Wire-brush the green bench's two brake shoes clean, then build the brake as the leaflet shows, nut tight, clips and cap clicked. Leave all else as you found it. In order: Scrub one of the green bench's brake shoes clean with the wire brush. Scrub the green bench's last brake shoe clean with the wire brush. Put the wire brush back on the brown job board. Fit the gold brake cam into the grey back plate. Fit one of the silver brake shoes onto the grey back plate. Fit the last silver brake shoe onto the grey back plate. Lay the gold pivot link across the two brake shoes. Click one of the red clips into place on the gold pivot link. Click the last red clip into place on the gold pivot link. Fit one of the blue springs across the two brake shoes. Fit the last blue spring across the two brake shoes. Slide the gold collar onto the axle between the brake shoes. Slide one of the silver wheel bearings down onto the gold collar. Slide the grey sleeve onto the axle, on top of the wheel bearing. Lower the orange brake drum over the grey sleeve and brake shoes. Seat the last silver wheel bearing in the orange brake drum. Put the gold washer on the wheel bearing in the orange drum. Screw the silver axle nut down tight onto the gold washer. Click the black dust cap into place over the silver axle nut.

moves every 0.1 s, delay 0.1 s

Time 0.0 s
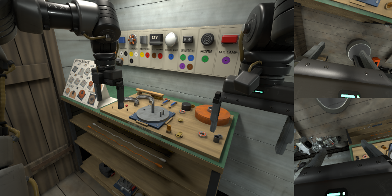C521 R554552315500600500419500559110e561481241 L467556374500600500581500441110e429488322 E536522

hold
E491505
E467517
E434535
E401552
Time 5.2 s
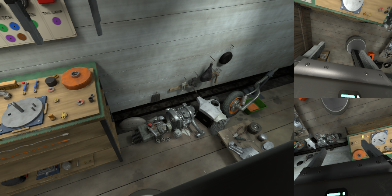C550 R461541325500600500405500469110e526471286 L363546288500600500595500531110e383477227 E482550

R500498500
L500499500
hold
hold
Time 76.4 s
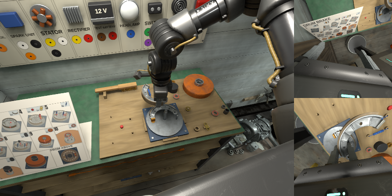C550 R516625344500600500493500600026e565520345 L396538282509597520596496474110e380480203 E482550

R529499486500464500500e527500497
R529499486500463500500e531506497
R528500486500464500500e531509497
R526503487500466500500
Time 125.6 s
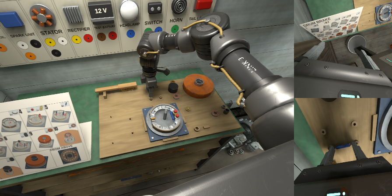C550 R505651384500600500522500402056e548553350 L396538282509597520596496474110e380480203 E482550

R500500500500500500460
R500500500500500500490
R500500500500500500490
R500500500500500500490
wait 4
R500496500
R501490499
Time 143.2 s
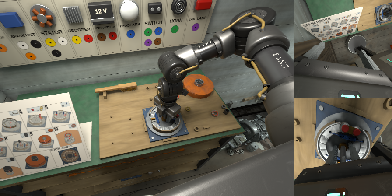C550 R523648340500600500568500426034e575550350 L396538282509597520596496474110e379480203 E482550

R500462500
R502456501
R506461510500497500500
R511473520500493500517
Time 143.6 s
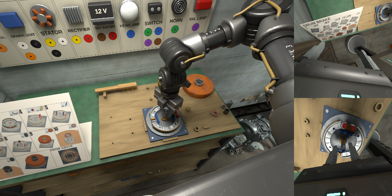C550 R523634340500600500568500426034e578540349 L396538282509597520596496474110e379480203 E482550

R517488532500489500500e518489494
R522499542500486500500e518497495
R524504546500485500500e516501496
R524505546500485499500
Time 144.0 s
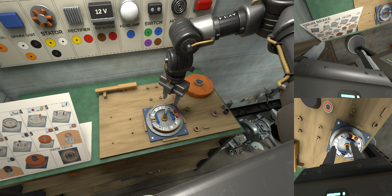C550 R529627352500600500578500437051e585535347 L396538282509597520596496474110e379480203 E482550

R523506545501485500500
R522509542501485500500
R518518534501489500500
R512527523500493500500
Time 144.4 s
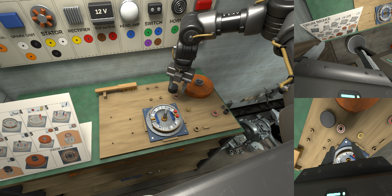C550 R539630372500600500590500456051e589537346 L396538282509597520596496474110e379480203 E482550

R506530512500496500500
R502527504
R500518499
R499510499
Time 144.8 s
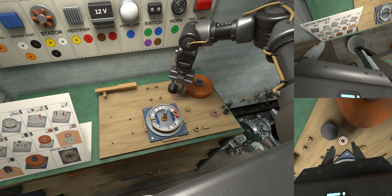C550 R543642378500600499593500462051e587544347 L396538282509597520596496474110e379480203 E482550

hold
R500501500
hold
hold
hold
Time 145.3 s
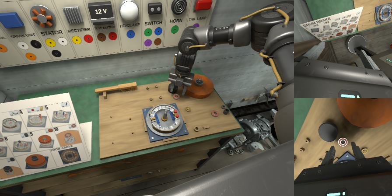C550 R543644378500600500593500462051e587546348 L396538282509597520596496474110e379480203 E482550

R500505500
R500511500
R501518500501500499500
R501521501e495510502
R500517501
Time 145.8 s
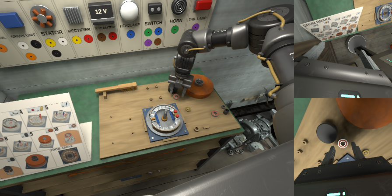C550 R543649378500600500593500462051e586549348 L396538282509597520596496474110e379480203 E482550

R500510500
R500505500
R500503500
hold
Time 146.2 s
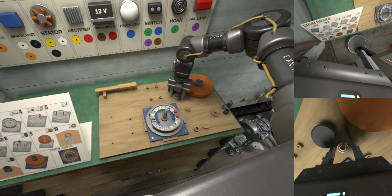C550 R543654378501600500593500462051e585551348 L396538282509597520596496474110e379480203 E482550

hold
hold
R500500500500500500460
R500500500500500500460
R500500499500500500460
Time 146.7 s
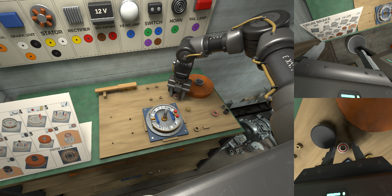C550 R543654378501600501593500462051e585551348 L396538282509597520596496474110e379480203 E482550

R500500500500500500460
R500499500
hold
hold
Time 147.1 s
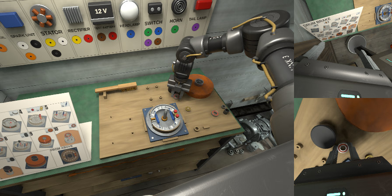C550 R543654378501600500593500462033e585551348 L396538282509597520596496474110e379480203 E482550

R500500500
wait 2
R500488500
R500476498
R496466492500502500500
R492464484500505500500
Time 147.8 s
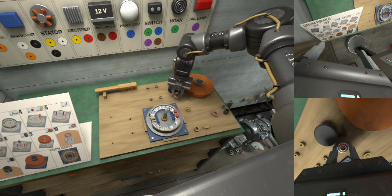C550 R543649378501600501593500462033e586548348 L396538282509597520596496474110e379480203 E482550

R486467474500508500500
R481473466499511500500e499483498
R478477461499512500500e496483499
R477478460499513500500
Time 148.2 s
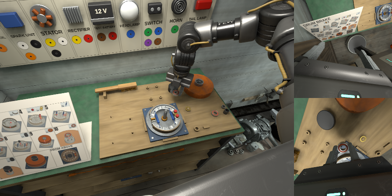C550 R537636368501600501588500452033e588540347 L396538282509597520596496474110e379480203 E482550

R478479460499513500500
R478478460499513500500e484480500
R479480460499512500500e479474499
R480482463500511500500e479478499
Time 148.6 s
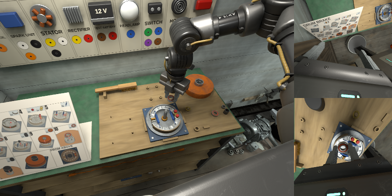C550 R528626351501600501577500436033e583533347 L396538282509597520596496474110e379480203 E482550

R484488470500509500500
R489495480499506500500
R494502490
R498505497
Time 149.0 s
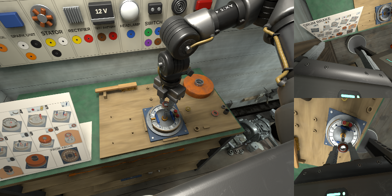C550 R521621338501600501568500427033e576527347 L396538282509597520596496474110e380480203 E482550

R500504500
hold
hold
hold
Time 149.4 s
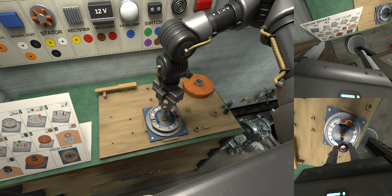C550 R521623337501600500568499426033e575528347 L396538282509597520596496474110e379480203 E482550

hold
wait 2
R504507504
R507514507500501501500
R507518506
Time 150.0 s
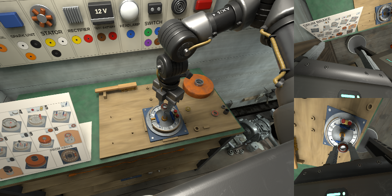C550 R521624338501600500568500426033e575529347 L396538282509597520596496474110e379480203 E482550

R505517504
R502517501
R500515500
R499512500
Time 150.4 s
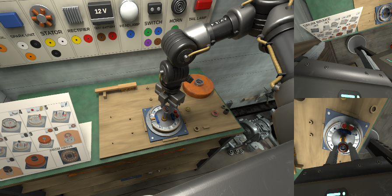C550 R523631340500600500567500426033e577535348 L396538282509597520596496474110e379480203 E482550

R500509500
R501506500
R501505500
hold
